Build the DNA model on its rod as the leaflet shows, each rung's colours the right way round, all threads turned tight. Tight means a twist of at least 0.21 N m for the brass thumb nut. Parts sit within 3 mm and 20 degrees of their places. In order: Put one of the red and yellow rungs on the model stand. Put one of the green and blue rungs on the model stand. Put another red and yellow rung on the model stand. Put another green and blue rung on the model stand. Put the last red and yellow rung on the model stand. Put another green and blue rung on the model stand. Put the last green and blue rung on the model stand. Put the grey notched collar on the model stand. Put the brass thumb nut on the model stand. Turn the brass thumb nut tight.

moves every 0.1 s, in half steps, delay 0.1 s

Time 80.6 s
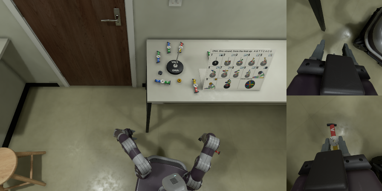C561 R664916335554580473455500411030e620807326 L483906367558580516526500404060e477809321

hold
Re503498503 L500496500e503502497
R500492500 L500492500e503498497
R500486500e501488503 L500486500e500488500
R500480500e500482500 L501480498e499480502
R500474500e502476501 L501474498e500474500
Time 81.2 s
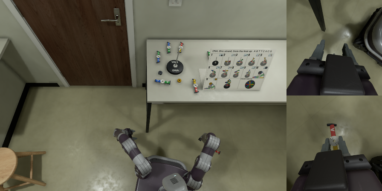C561 R664914335554579473455500411030e620805326 L483904367558580516526500404060e478807320

R500466500e502468501 L500468500e500468500
R501460498e502462501 L500460500e500462500
R501456498e500458500 L501456498e500458500
R500450500e499454497 L501448498e501454498
R498446499e498452495 L500446500e503452497
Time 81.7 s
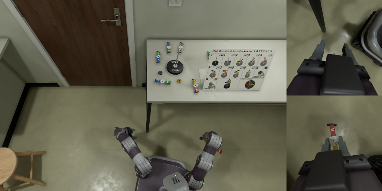C561 R664904335554580473455500411030e620794326 L483894367558580516526500404060e478796320

R500450500e497454497 L500450500e501456498
R500456500e500458500 L500456500e500458500
R500460500e501460503 L500458500e499460502
R500454500e500458500 L500454500e500458500
R501456498e500460500 L501458498e500458500
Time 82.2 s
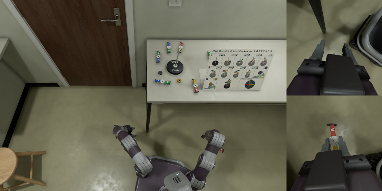C561 R664892335554580473455500411030e620782325 L483881367558580516526500404060e478785320

R501458498e500460500 L501458498e500460500
R500460500e502462501 L500460500e499460502
R500460500e501462503 L500460500e499462502
R501458498e502460501 L501458498e500460500
R501456498e500458500 L499456497e500458500
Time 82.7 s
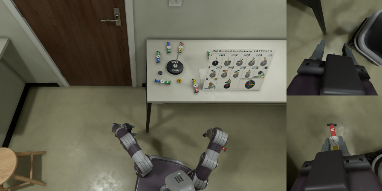C561 R664881336554580473455500411030e620771325 L483871367558580516526500404060e478774320

R498456499e500458500 L498456499e500458500
R498458499e500460500 L500456500e499458502
R500458500e500460500 L501458498e500458500
R500458500e500460500 L501458498e500460500
R501458498e500460500 L500458500e500460500
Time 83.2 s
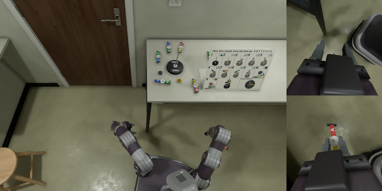C561 R664869336554580473455500411030e620760325 L483859367558580516526500404060e478762320

R501460498e502462501 L500458500e500460500
R500458500e502460501 L500458500e500460500
R500458500e502460501 L500458500e499460502
R501458498e502460501 L501460498e499460502
R501456498e500458500 L501456498e500458500
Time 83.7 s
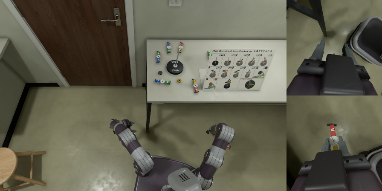C561 R664858336554580473455500411030e620749325 L483848367558580516526500404060e478752320

R500456500e500458500 L499456497e500458500
R500456500e500458500 L499456497e500458500
R500458500e500460500 L500458500e500458500
R499460497e500462500 L500458500e500460500
R499462497e502464501 L501462498e500464500
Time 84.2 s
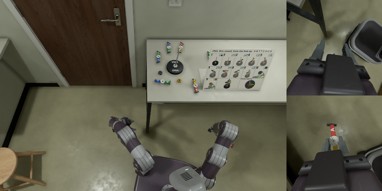C561 R664847336554580473455500411030e620738325 L483837367558580516526500404060e478740320

R501460498e500462500 L501460498e500462500
R500460500e502462501 L500460500e499462502
R500458500e500460500 L500456500e500460500
R500458500e500460500 L501458498e500460500
R501458498e500460500 L501460498e500460500
